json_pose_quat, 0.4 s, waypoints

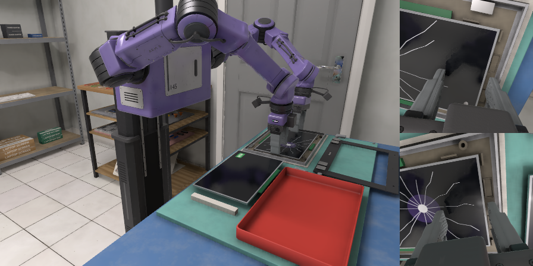R 446 94 43, -1 14 -99, 4 -99 -14, 60. L 437 306 42, 1 -14 -99, -4 99 -14, 60. Base. Camera 738 -745 400, -55 76 -35, 81 59 -1
{"right": {"position": [0.446, 0.094, 0.043], "rotation": [0.070, -0.997, -0.020, 0.002], "gripper": 0.060}, "left": {"position": [0.437, 0.306, 0.042], "rotation": [0.002, -0.021, 0.997, -0.070], "gripper": 0.060}, "base": [0.000, 0.000, 0.000]}

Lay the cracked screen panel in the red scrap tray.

{"right": {"position": [0.446, 0.095, 0.032]}, "left": {"position": [0.436, 0.304, 0.031], "rotation": [0.002, -0.022, 0.997, -0.070]}}
